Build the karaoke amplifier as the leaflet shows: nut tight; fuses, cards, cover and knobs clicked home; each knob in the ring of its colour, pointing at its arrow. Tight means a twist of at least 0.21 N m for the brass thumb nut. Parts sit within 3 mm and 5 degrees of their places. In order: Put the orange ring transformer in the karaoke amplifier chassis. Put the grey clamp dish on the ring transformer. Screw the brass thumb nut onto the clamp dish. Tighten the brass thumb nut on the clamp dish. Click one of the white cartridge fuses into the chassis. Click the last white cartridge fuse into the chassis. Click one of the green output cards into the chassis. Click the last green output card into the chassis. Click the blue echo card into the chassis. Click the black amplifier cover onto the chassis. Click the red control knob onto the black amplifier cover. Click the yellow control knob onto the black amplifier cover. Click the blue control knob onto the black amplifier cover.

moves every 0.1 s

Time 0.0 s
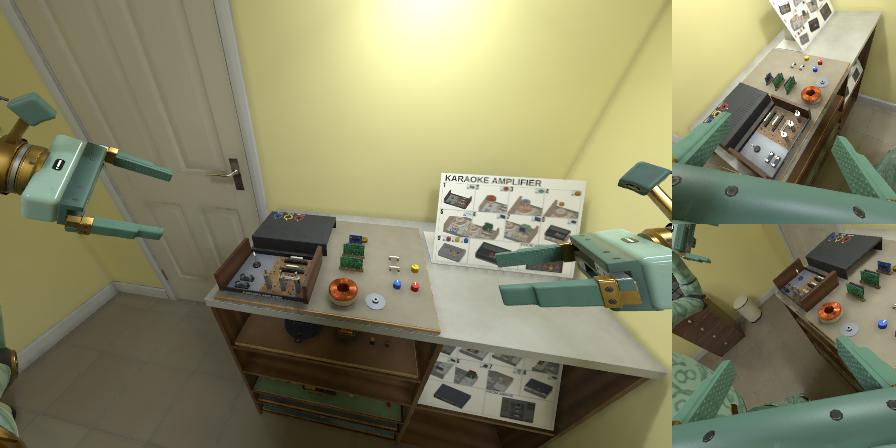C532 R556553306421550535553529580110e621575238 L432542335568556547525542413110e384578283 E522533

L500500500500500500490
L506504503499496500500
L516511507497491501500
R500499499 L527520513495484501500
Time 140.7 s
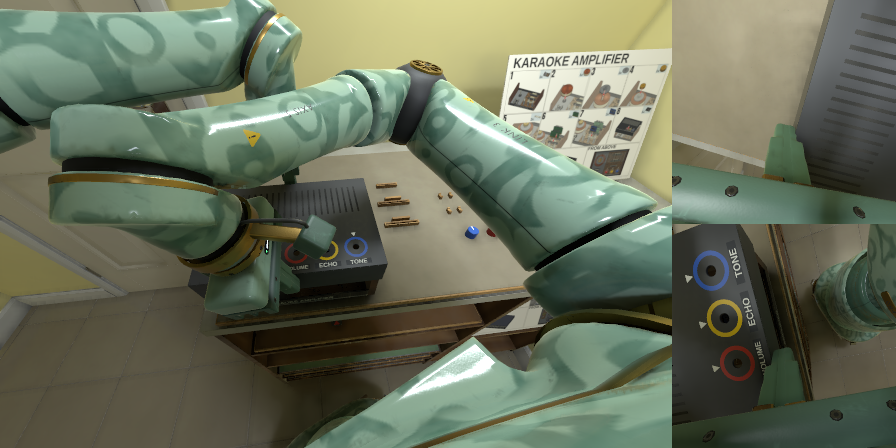C550 R487574287525596512510510401000e526531328 L481570335499599515512515402000e432513274 E473550

R499503505498501500500 L502509494494500499500
R499505504 L502509493
R499503504501500501500 L502506493497501500500
R499500504501500501500
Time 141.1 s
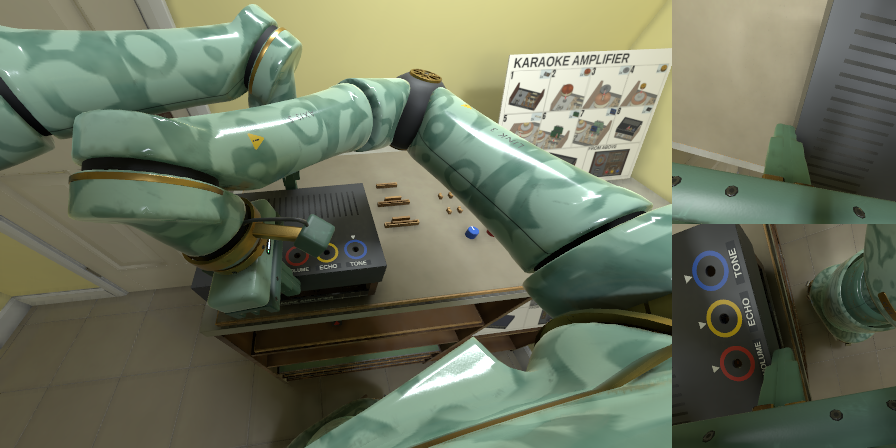C550 R487575286525596509510507401000e527533328 L481573334499599512512512401000e433515274 E473550

hold
hold
R499503504 L503505493497500500500
R499507504501501501500 L503510493
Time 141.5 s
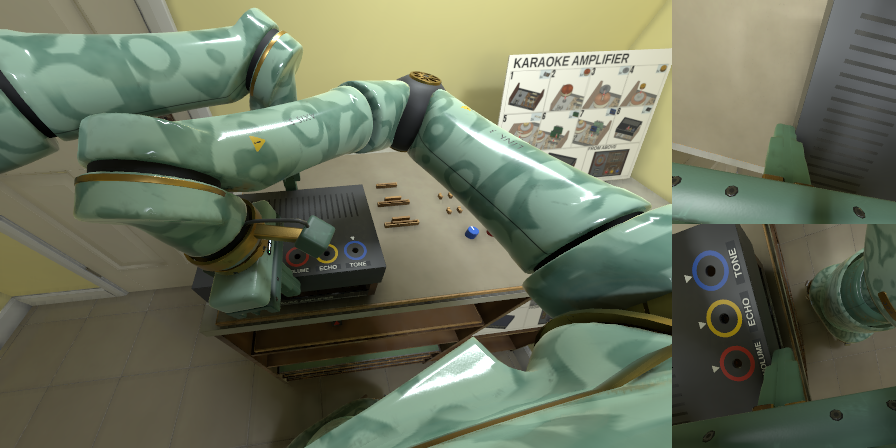C550 R487577286525596509510507401000e527534328 L481574334499599511513511401000e433515275 E473550

R499509504 L503513493497501500500
R499510504501500500500 L503512493
R500510503 L503511493
R500509504 L503511493
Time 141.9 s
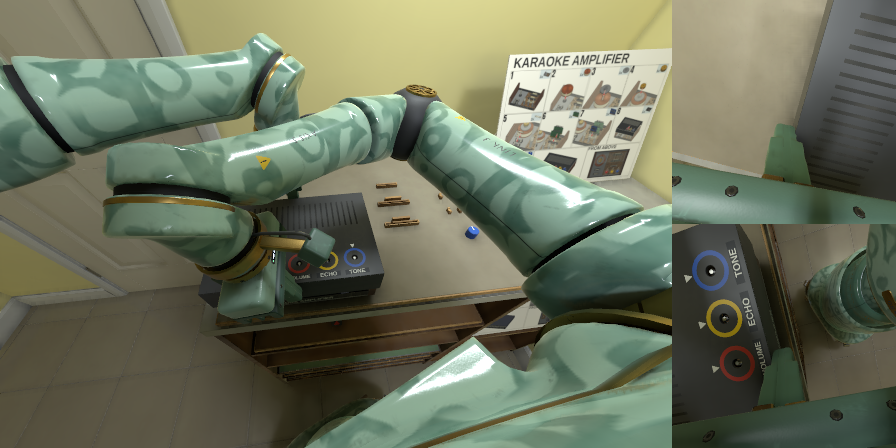C550 R487581286525596508510505401000e527537328 L481579334499599511512511401000e433518275 E473550

R499508505 L503510492
R499507506 L503509491
R499505506 L503507490
R499504507 L503506490
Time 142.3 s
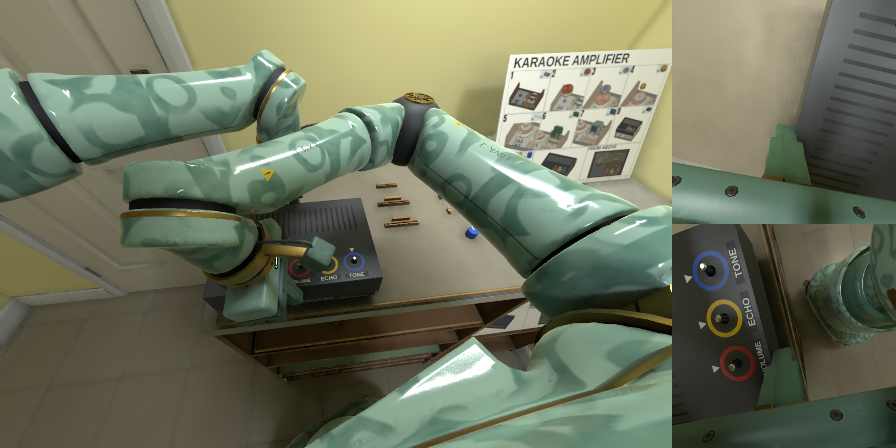C550 R487584286525596508510505401000e528540329 L481582334499599511512511401000e432520276 E473550

R499504507 L503505490
R499506507 L503507490
R499507507 L503508490
R499508507 L503509490
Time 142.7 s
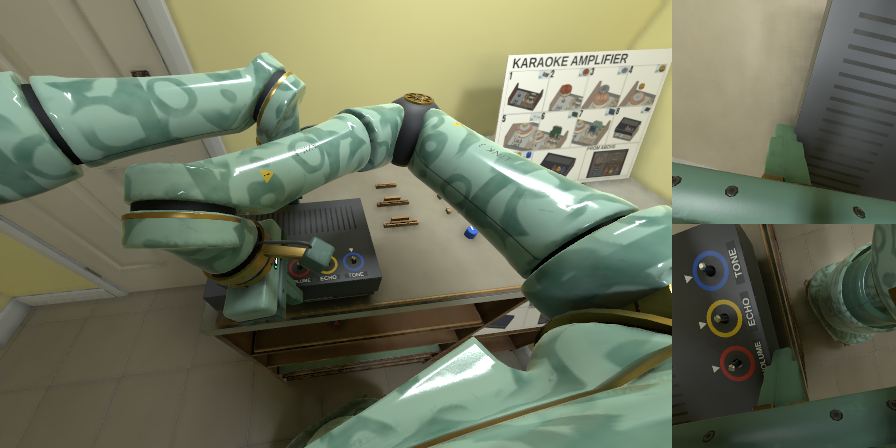C550 R486585287525596508510506401000e527540329 L481583335499599512512512401000e432521276 E473550

hold
hold
R499502507 L503505490
R499497506 L503502490
R499496506 L503501490
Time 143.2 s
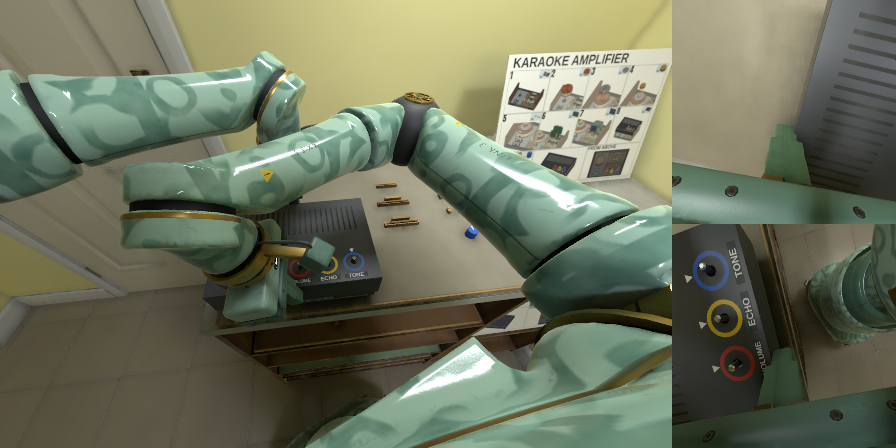C550 R487584287525596508510506401000e527540329 L481582335499599512512512401000e432520276 E473550

hold
hold
R500492498499500500500 L502502496496500500500
R502485491496499500500 L501501502495499500500
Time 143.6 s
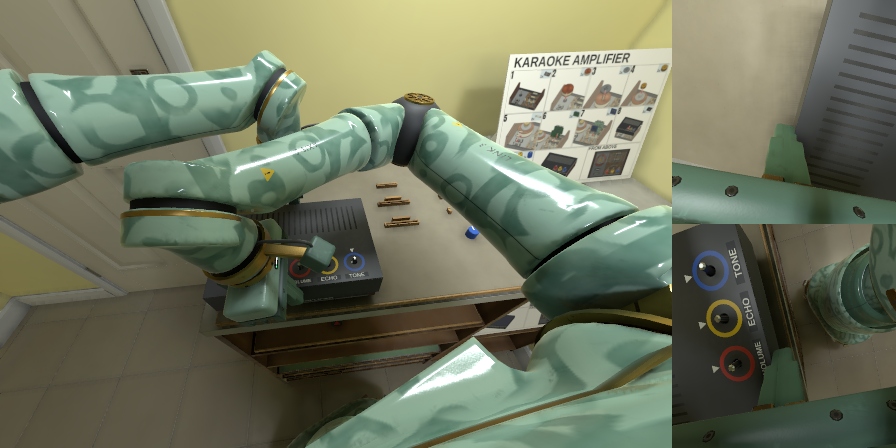C550 R487584286526596507510505401000e528540328 L481582334499599511512511401000e433520276 E473550

R502469491497498500500 L500491505
R502457495499498499500 L498479505498499500500
R503447503500496498500 L491475496499498497500
R506445510500492498500 L482480486500496494500
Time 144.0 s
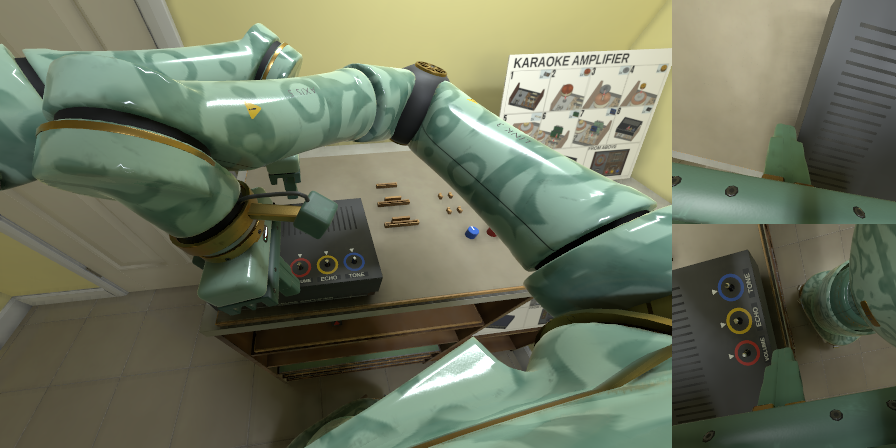C550 R488567285526596504514500401000e527528328 L479576336500600506515506401000e434517275 E473550

R512450522501483496500 L472486478501495491500
R519459532502474494500 L467490474501494490500
R523473539503469493500e540440488 L465492472501493489500e441508473
R523485542504468493500e540451487 L466493472501493489500
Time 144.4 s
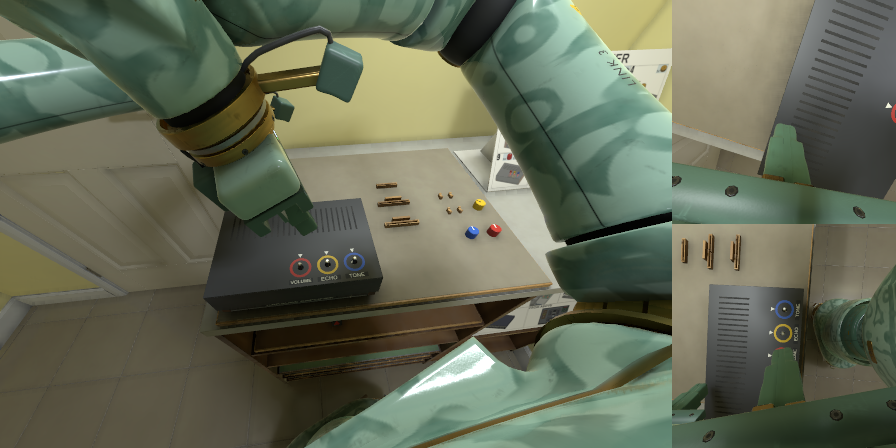C550 R495550297529594516545501411000e540504326 L467571326513599509524506403000e411517267 E473550

R523493543505467493500 L465493472501493489500
R523497543505466494500 L465493472502493489500
R523499543506466494500 L465493472502492489500
R522499543507466495500 L465493472502493489500
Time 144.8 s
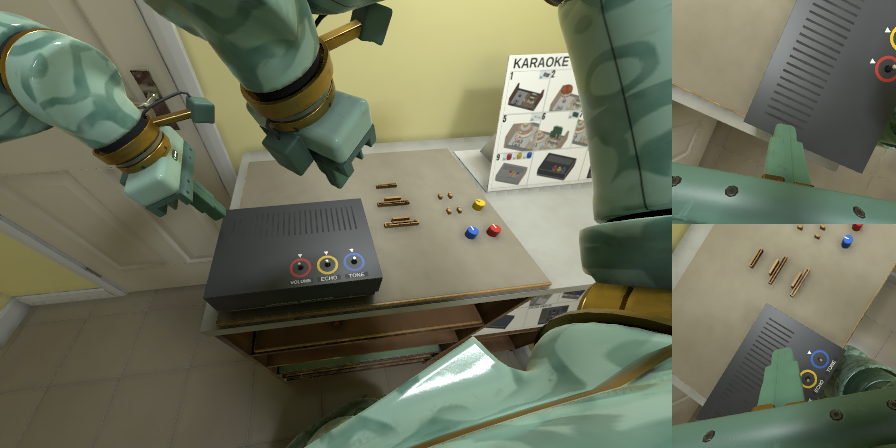C550 R504548315525590536581500442000e557494322 L452569314528595515535505406000e391522251 E473550

R521499542508466496500 L465493472502493489500
R520499542508466497500 L465492473503493489500
R520499542508466498500 L465492473503493489500
R519500541508467499500 L464492473503493490500
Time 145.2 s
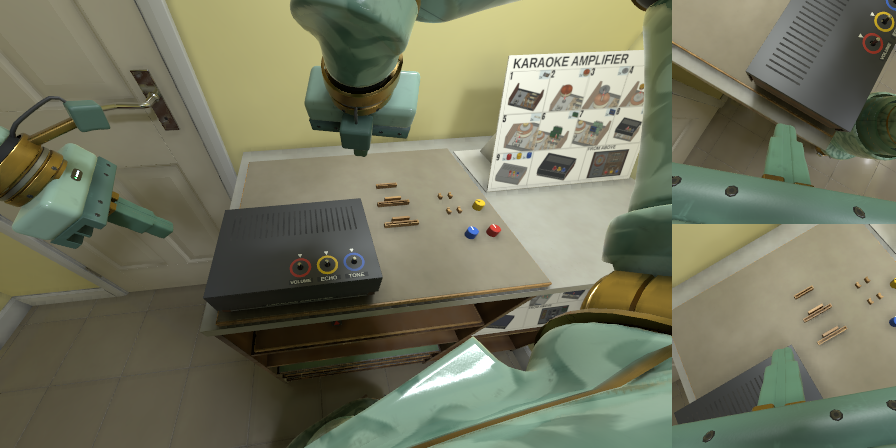C550 R512547333507584553599500487000e579497321 L437565303540589523544503410000e378528230 E473550

R518500540508467501500 L464492473504493490500
R518500540508466501500 L464492473504493490500
R518500539508466502500 L465493474504493490500
R518502538508467503500 L466494475504493490500
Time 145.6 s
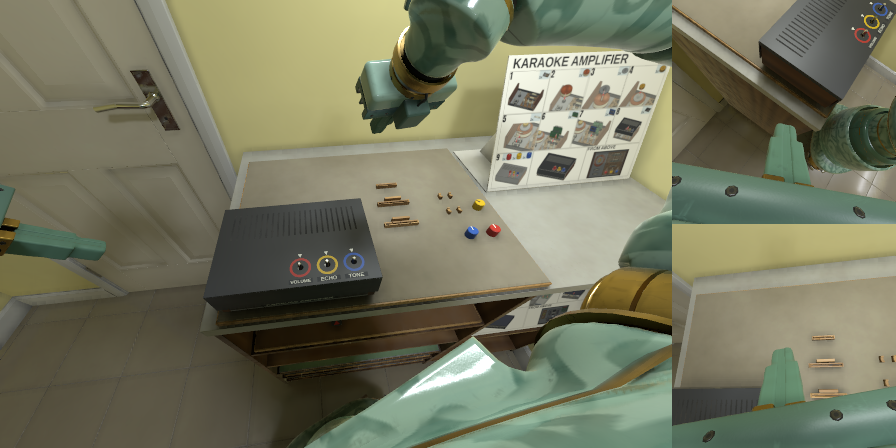C550 R520547349479578559594500534000e603512315 L422562292550580533554501416000e372533207 E473550

R517504536507468504500 L468495477505494491500
R515507532506472504500 L473497480504495493500
R512512524505479503500 L480501485503496495500
R509515515503486503500 L486504490502497496500
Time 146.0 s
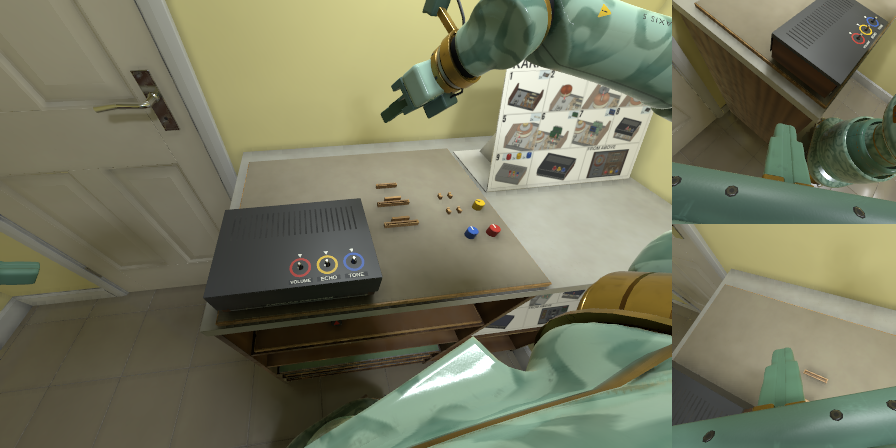C550 R525549362455572552575500566000e617527307 L412561284555573541560500420000e372536191 E473550

R505510507501493502500 L492504495
hold
R500500500 L500500499
hold
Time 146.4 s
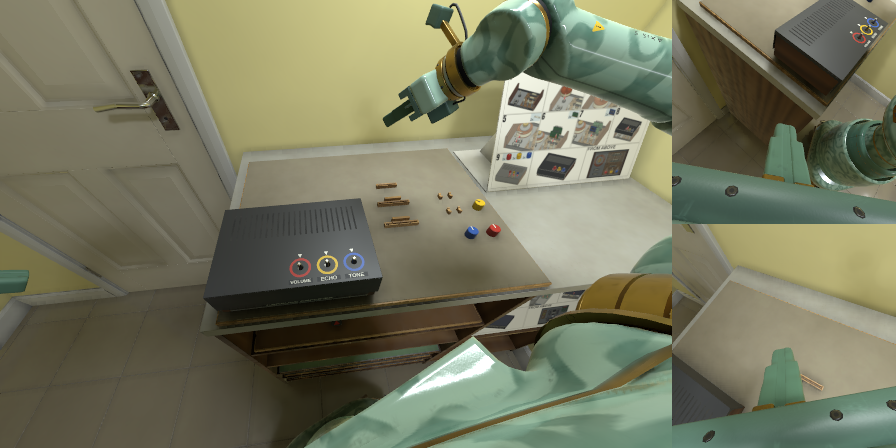C550 R527553365448570549569500573000e618529305 L409562282556571543561500421000e373536188 E473550

hold
hold
R499500499
hold
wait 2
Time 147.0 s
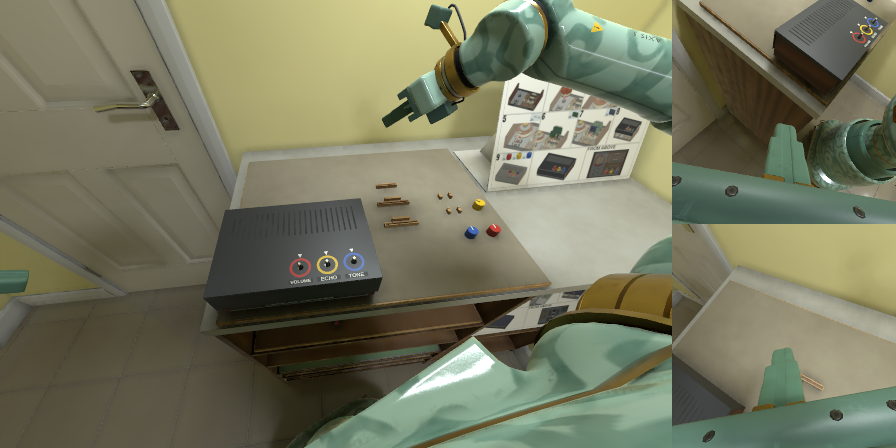C550 R527553364448570549569500573000e618529305 L409562282556571543561500421000e373536188 E473550

R500497499 L500497500
R501491499501500500500e500497500 L501490499e501496500
R501482499e499493500 L501482499e502493500
R501475498e498489501 L501475498501500501500e503489502
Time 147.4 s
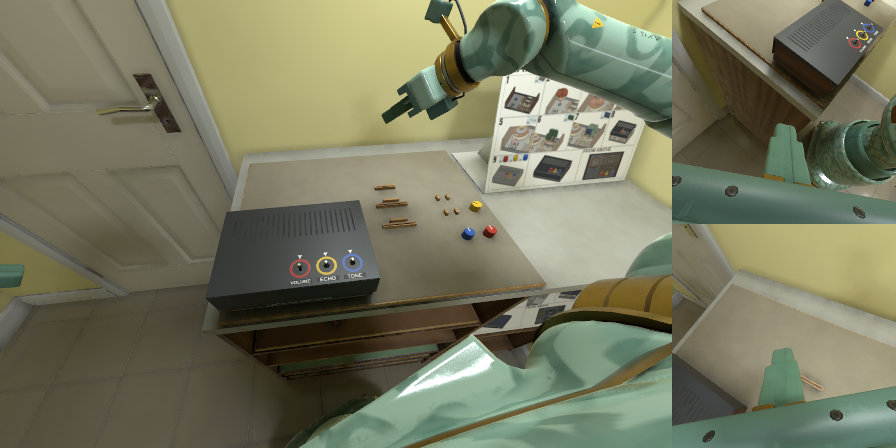C550 R527551365448570549569499573000e618530306 L408560283556571543561500421000e373537189 E473550

R501473498e498485501 L501474499e503487502
R500476499e498483500 L500476499e503485502
R500479501e498483499 L500479500e503485501
R500479500e498483499 L500479500e503484501
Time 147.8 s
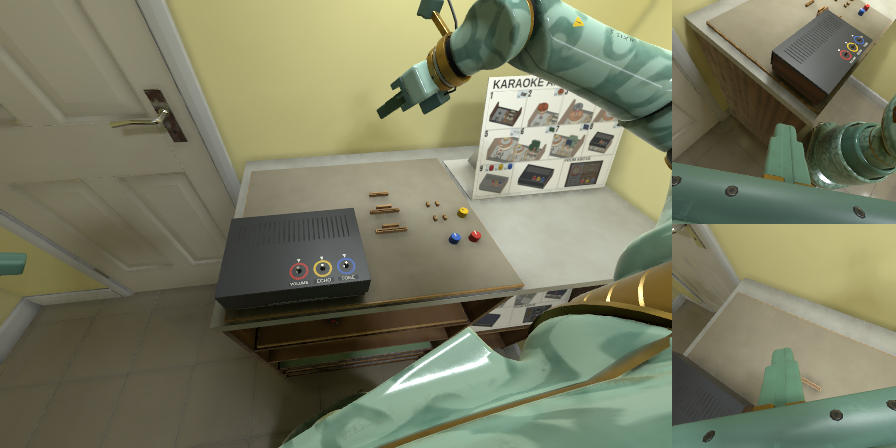C550 R524551369448570549569499573000e615533310 L406560287555571543561501421000e372541194 E473550

R500478500e498483499 L500478500e503483502
R500478500e497484500 L500478500e503484502
R499482501e497486500 L500482501e503486503
R500490501e498491500 L500490501499500499500e503490502
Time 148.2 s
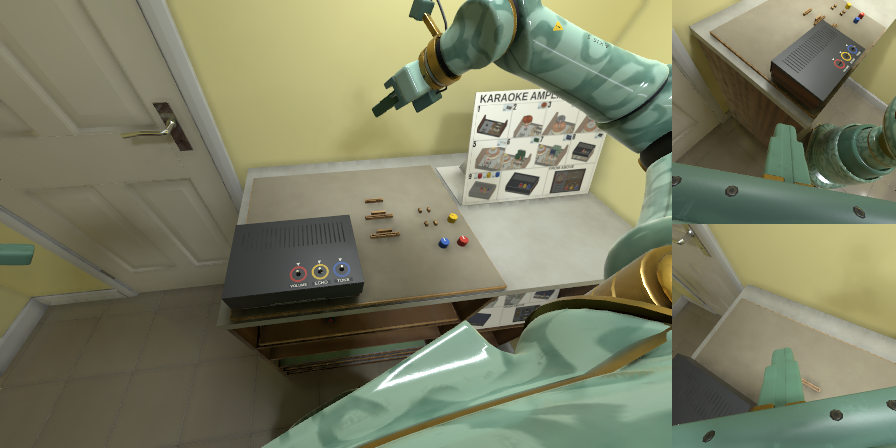C550 R522552373448570549569499573000e612537314 L404561291555571543561500421000e371545199 E473550

Re498498501 Le502497502
R500500500 L500500500
hold
R500498500500500500500
